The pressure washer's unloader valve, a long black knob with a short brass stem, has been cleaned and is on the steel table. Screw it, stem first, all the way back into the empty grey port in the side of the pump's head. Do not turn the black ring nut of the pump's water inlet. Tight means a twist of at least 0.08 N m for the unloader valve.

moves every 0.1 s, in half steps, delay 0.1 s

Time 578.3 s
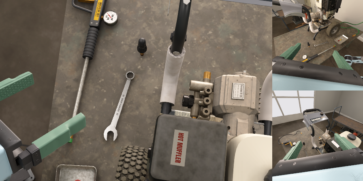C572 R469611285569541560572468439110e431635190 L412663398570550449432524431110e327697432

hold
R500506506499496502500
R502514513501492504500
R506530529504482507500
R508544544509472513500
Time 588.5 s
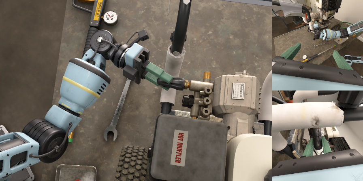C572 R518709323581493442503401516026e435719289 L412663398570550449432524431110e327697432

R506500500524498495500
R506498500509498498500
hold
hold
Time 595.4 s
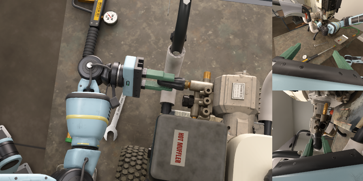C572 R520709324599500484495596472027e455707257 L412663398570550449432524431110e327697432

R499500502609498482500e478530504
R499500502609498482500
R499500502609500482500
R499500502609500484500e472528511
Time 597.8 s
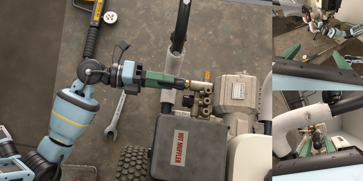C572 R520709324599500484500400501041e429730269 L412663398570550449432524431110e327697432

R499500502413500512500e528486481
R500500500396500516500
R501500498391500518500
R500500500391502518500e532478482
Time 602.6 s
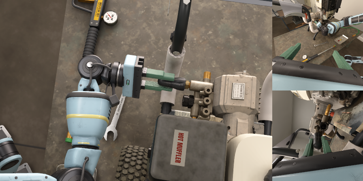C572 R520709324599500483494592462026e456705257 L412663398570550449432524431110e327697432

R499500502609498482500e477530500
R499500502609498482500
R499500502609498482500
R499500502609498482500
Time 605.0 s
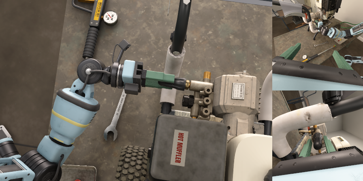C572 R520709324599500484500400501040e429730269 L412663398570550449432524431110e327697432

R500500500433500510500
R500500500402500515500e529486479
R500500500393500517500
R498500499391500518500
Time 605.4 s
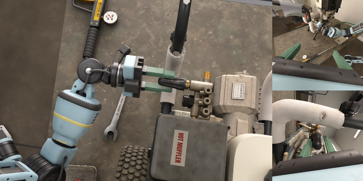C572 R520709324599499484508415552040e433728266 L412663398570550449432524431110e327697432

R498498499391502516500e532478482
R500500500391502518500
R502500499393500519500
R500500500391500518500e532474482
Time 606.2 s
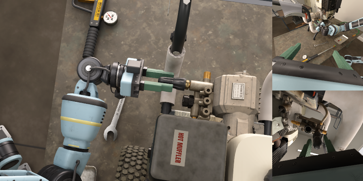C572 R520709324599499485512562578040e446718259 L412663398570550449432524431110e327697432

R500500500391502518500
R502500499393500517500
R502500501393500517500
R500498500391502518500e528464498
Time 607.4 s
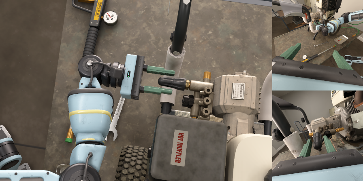C572 R520709324599500484484497401040e462696257 L412663398570550449432524431110e327697432

R502500501391500518500
R500500500391500518500e516458509
R500500500393500519500
R500500500393502517500
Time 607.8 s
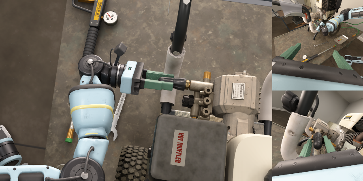C572 R520709324599499485490423437040e465688259 L412663398570550449432524431110e327697432

R500500500393502517500
R500500500417500513460
R500500500460500507500
hold
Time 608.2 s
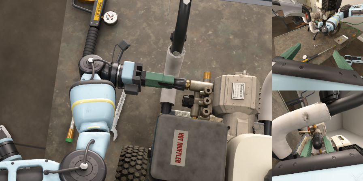C572 R520709324599499484499400499029e467680261 L412663398570550449432524431110e327697432

hold
R500498500526500497500
R500498500570500489500
R500498500601500483500
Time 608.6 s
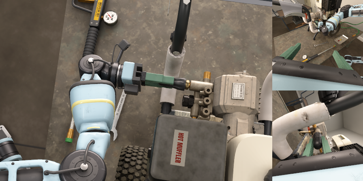C572 R520709324599500484497401487026e467681261 L413663398570550449432524431110e327697432

R499498502609498482500e491534489
R499498502609498484500
R499498502609498482500
R500498500609498482500
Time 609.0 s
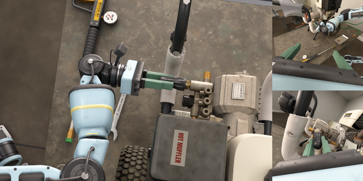C572 R520709324599500484486443419026e465689259 L413663398570550449432524431110e327697432

R499498502609498482500
R500498500609498482500
R500498500609498482500e483530495
R500498500609498482500
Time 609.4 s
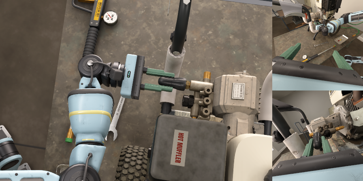C572 R520709324599500483484523404026e461697257 L413663398570550449432524431110e327697432

R500498500609498482500
R500498500609498482500
R500500500609498482500e482532499
R500500500609498482500
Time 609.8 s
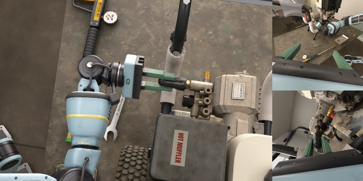C572 R520709324599500484492588453026e456705257 L413663398570550449432524431110e327697432

R500500500607500481500
R500500500609500482500
R499500502609500482500e476528505
R499500502609500482500
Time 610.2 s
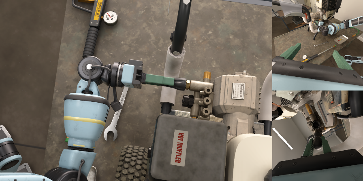C572 R520709324599500484506594533026e451712257 L412663398570550449432524431110e327697432

R499500502609498482500
R499500502609498482500
R499500502607498483500e474526511
R499500502609498484500
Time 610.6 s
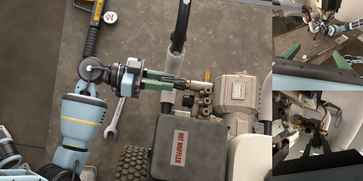C572 R520709324599499484515539591026e445719260 L412663398570550449432524431110e327697432

R499500502609498484500
R499500502611498482500e471522514
R499500502611498482500
R499500502609498482500
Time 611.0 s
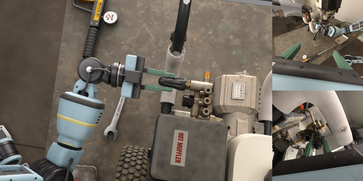C572 R520709324599499483515458589026e439724263 L412663398570550449432524431110e327697432

R499500502609498482500e470520516
R499500502609498482500
R499500504609498482500
R499500504585498485500
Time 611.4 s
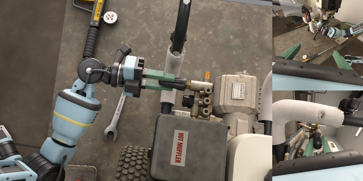C572 R521709324599500483505404529026e432728267 L412663398570550449432524431110e327697432

R499500504542498493500e493504502
hold
hold
R499500504500498500514
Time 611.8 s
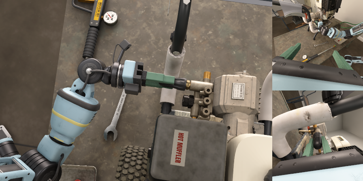C572 R521709324599500483500400500026e429730269 L413663398570550449432524431110e327697432

hold
hold
hold
R501500498491500502500
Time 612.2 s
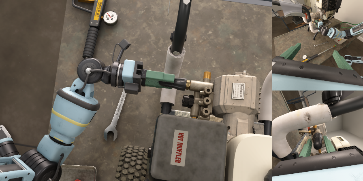C572 R520709324599500484500400500040e429730269 L412663398570550449432524431110e327697432

R500500500452500507500
R500500500413500514500
R500500500395500518500e531482478
R500500500391500516500
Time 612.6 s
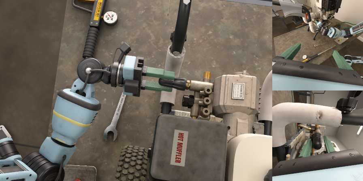C572 R520709324599500484507410543040e431729268 L412663398570550449432524431110e327697432

R500500500391500516500
R500500500391500518500
R500500500393500519500e532476482
R500500500391502518500
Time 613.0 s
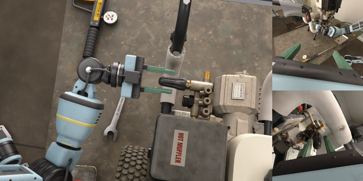C572 R520709324599500484515473595040e438725263 L412663398570550449432524431110e327697432

R501500498393502517500
R500500500393500517500e532472484
R500500500391500518500
R500500500391500518500
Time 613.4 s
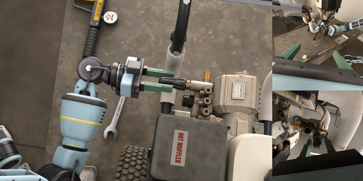C572 R520709324599499484514553584040e445719260 L412663398570550449432524431110e327697432

R500500500393500517500
R500500500393502517500e529466492
R500500500391502518500
R502498499393500517500
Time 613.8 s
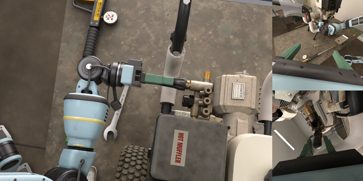C572 R520709324599499484503599517040e451712258 L412663398570550449432524431110e327697432

R500500500393500519500
R500500500391502518500
R500500500391500516500e525462499
R501500498393500517500
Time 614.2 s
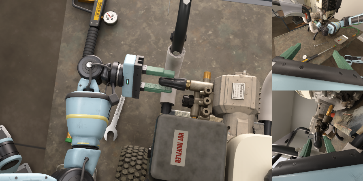C572 R520709324599500484490579439040e456705257 L412663398570550449432524431110e327697432

R500500500393500519500
R500500500393502519500
R502500501391500516500
R500500500391500516500e519460506
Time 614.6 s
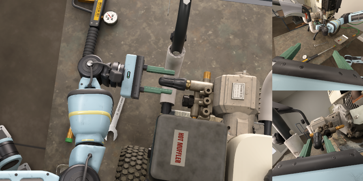C572 R520709324599500484484507402040e461697257 L412663398570550449432524431110e327697432

R500500500391502518500
R500498500393502519500
R500500500393500519500
R500500500391500518500
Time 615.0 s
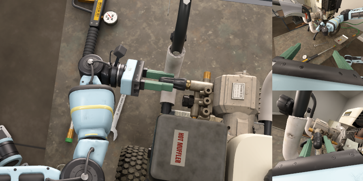C572 R520709324599500484488430429040e465689259 L412663398570550449432524431110e327697432

R500500500391500516500
R500500500402500515460e510460515
R500500500438502511500
hold
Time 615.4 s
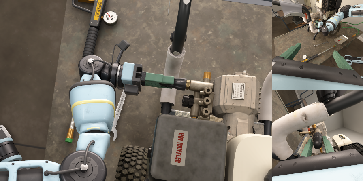C572 R520709324599499484499400497028e467681261 L413663398570550449432524431110e327697432

hold
R500498500509500498500
R499498502546500492500
R499498502587498486500
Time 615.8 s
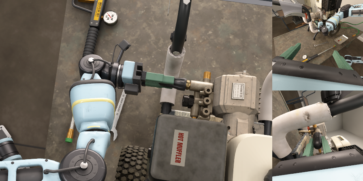C572 R520709324599500484499400494026e467680262 L413663398570550449432524431110e327697432

R499498502607498483500
R499498502607498483500
R499498502609498482500
R499498502609498482500
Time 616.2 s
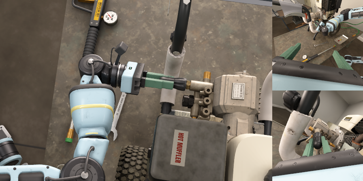C572 R520709324599500483487434426026e465688259 L413663398570550449432524431110e327696432

R499498502609498482500e488532490
R499498502609498482500
R499498502609498482500
R499498502607496481500
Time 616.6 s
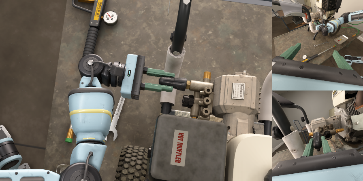C572 R520709324599500483483512402026e462696258 L413663398570550449432524431110e327697432

R499498502607496481500
R499498502607498481500e480530496
R499498502607498481500
R499498502609498482500
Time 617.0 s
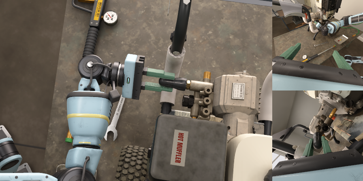C572 R520709324599500483490581442026e457704257 L413663398570550449432524431110e327697432

R499500502610498480500
R499500502609498482500e479530502
R499500502609498482500
R499500502607500481500
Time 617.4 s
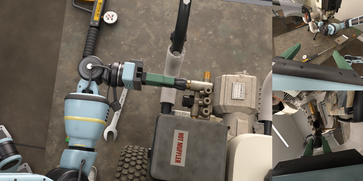C572 R520709324599500484503598521026e452711257 L413663398570550449432524431110e327697432

R499500502607498481500
R499500502609498482500e474526509
R499500502609498482500
R499500502609498484500
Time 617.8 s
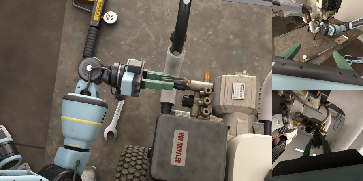C572 R521709324599499484514550585026e446718259 L412663398570550449432524431110e327697432

R499500502609498484500
R499500502607498483500e473522513
R499500502609498482500
R499500504609498482500
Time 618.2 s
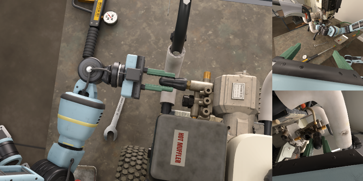C572 R521709324599500483516470594026e440724262 L413663398570550449432524431110e327697432

R499500504609498482500e472520517
R499500504607498483500
R499500504594498485500
R499498504579498487500
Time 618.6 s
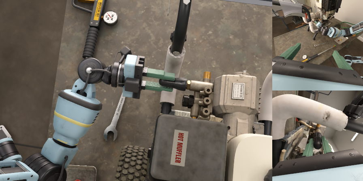C572 R521709324599500483508411544028e433728267 L413663398570550449432524431110e327697432

R499498502566498488500
R499498502551498490500e490504505
R499498502529500494500
R499498502513500498500
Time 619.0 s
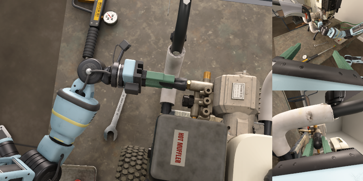C572 R521709324599500484500400504027e429730269 L413663398570550449432524431110e327697432

hold
hold
R500498500504498499528
hold
hold
